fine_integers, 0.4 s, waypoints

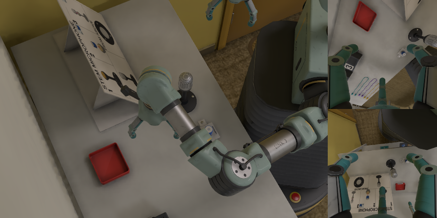R 321 -63 356, -1 0 -100, 4 100 0, 121, tips 0 -69 147, 59 34 147, -59 34 147. L 495 295 282, 0 0 -100, 13 -99 0, 122, tips 0 69 147, 60 -34 147, -60 -34 147. Base. Camera 403 880 1687, 5 -41 -91, -99 -14 1
32138,-6338,35612,-579,-31348,22,12114,0,-6900,14678,5922,3415,14695,-5920,3415,14696,49525,29506,28217,31321,2119,-34,12174,0,6918,14688,5953,-3433,14689,-5953,-3432,14689,0,0,0

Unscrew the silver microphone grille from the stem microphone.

37725,1152,29857,-1955,-31366,6,9290,0,-5842,14678,4362,2516,14685,-4363,2512,14686,49334,28935,27453,30507,7425,-46,9339,0,5838,14697,4355,-2552,14691,-4356,-2551,14691,-3,-14,-4
